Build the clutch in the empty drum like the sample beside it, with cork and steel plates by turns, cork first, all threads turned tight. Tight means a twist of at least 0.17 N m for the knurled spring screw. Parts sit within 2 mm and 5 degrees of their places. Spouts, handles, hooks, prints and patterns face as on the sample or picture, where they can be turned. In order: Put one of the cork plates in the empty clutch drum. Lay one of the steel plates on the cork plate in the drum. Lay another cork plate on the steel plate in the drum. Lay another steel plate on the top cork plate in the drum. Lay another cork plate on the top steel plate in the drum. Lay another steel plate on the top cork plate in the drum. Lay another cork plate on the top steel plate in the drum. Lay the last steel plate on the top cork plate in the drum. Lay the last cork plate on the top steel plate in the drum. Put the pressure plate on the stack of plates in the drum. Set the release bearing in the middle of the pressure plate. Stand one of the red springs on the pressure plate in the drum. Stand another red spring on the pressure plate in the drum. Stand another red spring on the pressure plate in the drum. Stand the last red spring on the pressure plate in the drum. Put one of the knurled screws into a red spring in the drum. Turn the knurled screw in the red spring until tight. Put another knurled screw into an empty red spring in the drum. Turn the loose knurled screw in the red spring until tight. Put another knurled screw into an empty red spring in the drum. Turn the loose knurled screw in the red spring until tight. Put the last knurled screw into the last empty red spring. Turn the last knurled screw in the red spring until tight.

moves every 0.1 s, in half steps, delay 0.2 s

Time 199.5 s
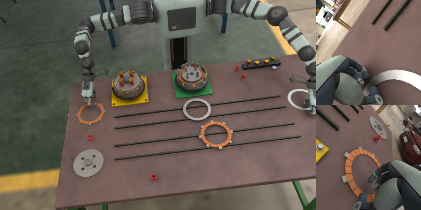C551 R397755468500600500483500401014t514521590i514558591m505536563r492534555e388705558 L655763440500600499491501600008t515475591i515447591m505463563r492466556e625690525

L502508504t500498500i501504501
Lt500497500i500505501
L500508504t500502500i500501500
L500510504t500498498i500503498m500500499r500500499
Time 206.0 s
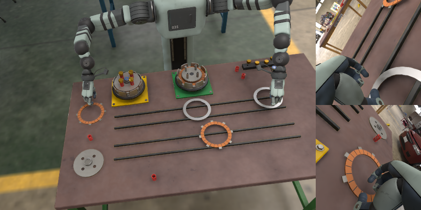C551 R397755468500600500483500401014t514521590i514558591m505536563r492534555e388705558 L613752449504600498523501597017t514481590i514440592m505464562r492466555e630675537

L500498504500506500500
hold
hold
hold
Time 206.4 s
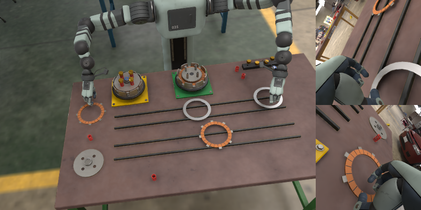C551 R397755468500600500483500401014t514521590i514558591m505536563r492534555e388705558 L613751450504600497532501595017t514481590i514440592m505464562r492466555e631675538

Lt500502503i500497504m500500503
Lt500509511i501488512m499498518
Lt500520513i501478512m499481535
Lt499525509i503476507m500453537
Li505487502m501455523
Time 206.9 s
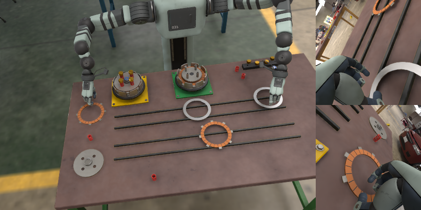C551 R397755468500600500483500401014t514521590i514558591m505536563r492534555e388705558 L613751450504600497532501595027t514487598i514431601m505464575r492466555e631675538

Li504494500m501467507
Lt499504499i503498500m501485500
hold
L502498504500504500500t500495501i501502501m500501499
